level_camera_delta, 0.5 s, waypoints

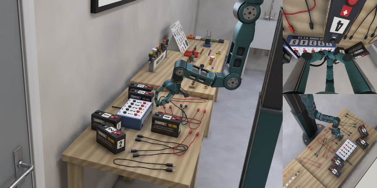R 146 730 1603, -52 86 -4, -51 -35 -79, 5, tips 0 -14 152, 3 2 150, -12 7 152. Base. Camera 888, 3 39 92, 100 -6 0

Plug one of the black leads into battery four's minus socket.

R499500478556458486495t500508496i495497497m511494494 B500500500
